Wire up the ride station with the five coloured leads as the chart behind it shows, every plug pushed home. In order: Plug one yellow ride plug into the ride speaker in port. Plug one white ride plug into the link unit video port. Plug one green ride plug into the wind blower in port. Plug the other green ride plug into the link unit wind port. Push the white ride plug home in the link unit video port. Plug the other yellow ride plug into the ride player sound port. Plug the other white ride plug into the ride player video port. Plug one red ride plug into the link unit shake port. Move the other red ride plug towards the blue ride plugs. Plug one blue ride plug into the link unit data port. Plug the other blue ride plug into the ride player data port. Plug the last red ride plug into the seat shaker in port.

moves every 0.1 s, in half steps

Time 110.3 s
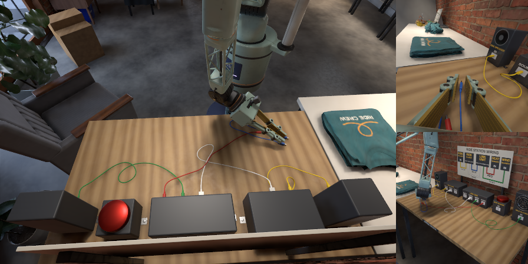C555 R588679370579545460455500411020e513524383

R503536497
R501522499
R500508500
hold
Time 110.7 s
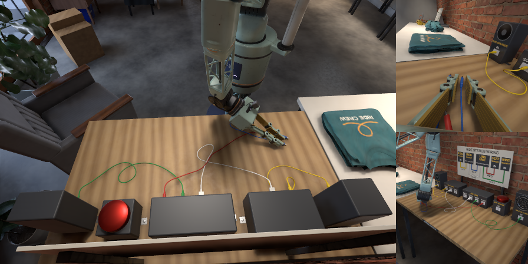C555 R588684369580545460455500411020e512530380

R500500500
R500500500500500500479
hold
hold
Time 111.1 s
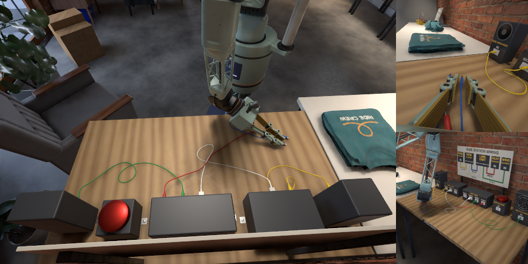C555 R588684369580545460455500411018e512530380

hold
hold
hold
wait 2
R497490500
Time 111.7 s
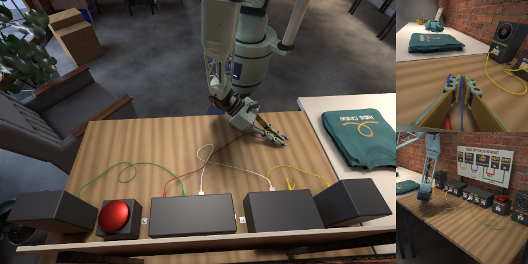C555 R588684369580545460455500411007e512530380

R492476494499502501500
R476456481493504504500
R460444467489508508500
R440442455481514512500
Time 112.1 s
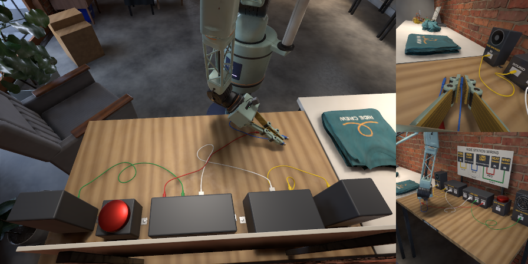C555 R584676365577546456453495412007e511521386

R429452443474522519500
R426468440467528523500
R429484443464532529500
R429494446464536535500
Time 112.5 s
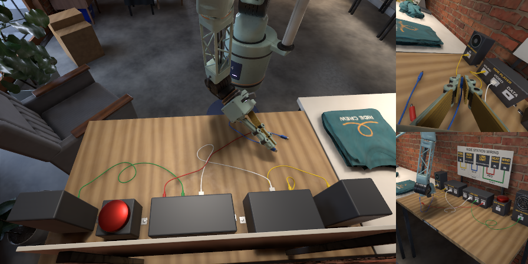C555 R569669353561546435442469425007e510514391

R429498449465536539500
R429498449467536540500
R428498450469534543500
R430498450471534545500
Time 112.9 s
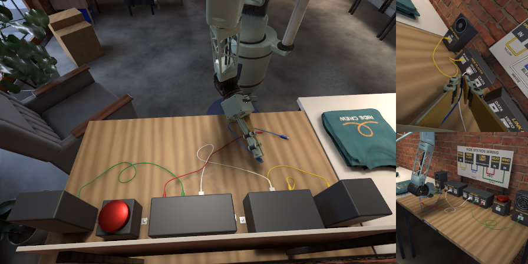C555 R554668343532541415441438448007e515519385

R429498449474536545500
R430498448476536548500
R429496449479536550500
R430498450482536551500
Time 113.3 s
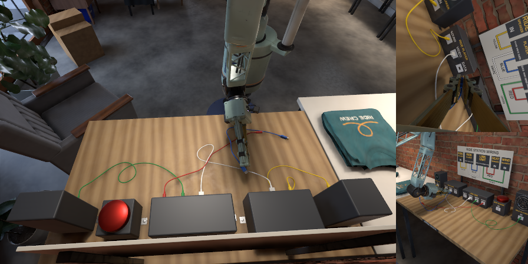C555 R539667332502532405457415471007e528528376

R432500452485536551500
R436504453489536549500
R443514455492534547500
R457534458495530541500
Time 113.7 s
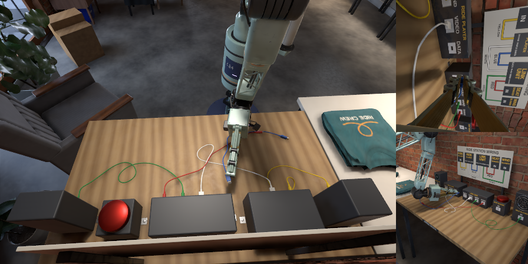C555 R526667322474519405484403485007e542538369

R471548464498524532500
R484546474500518523500
R492532486500512514500
R497518494
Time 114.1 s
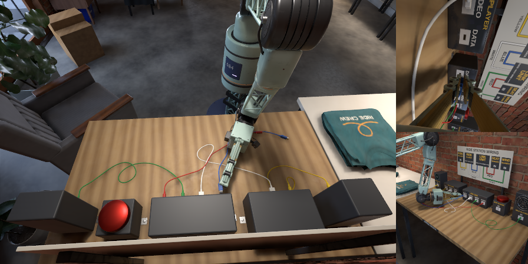C555 R521675316460511409500401488007e552552363

hold
hold
R500502500503500500500
R500502500
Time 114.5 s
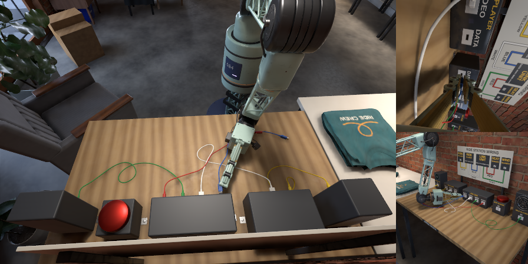C555 R521676315459512409500401487007e553552362

hold
hold
R499504490497500500500
R498506480
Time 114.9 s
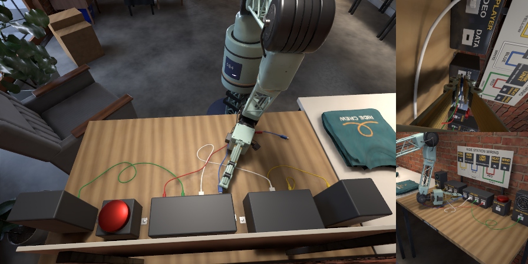C555 R521677314459511409500401488007e553552362

R498508472494500500500
R499506470494500500500
R502504470494500500500
R502502470
